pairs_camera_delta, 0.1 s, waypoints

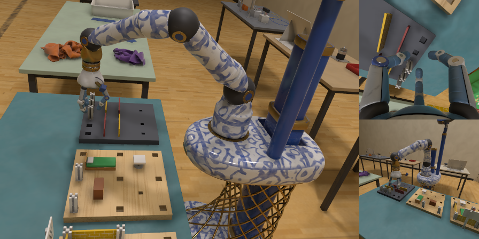R -329 -49 1128, -17 85 50, -97 -6 -23, 44, tips 0 -30 146, 26 15 146, -26 15 147. Base. Camera 692, 15 -85 -51

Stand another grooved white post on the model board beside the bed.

position x=-14 y=-32 z=+73 rotation rx=-0.3 ry=-0.8 rz=+2.3 grip=+1 thumb thumb_x=+0 thumb_y=+0 thumb_z=+0 index index_x=+0 index_y=+0 index_z=+0 middle middle_x=+0 middle_y=+0 middle_z=+0 | base forward=+0 left=+0 turn_left=+0.0
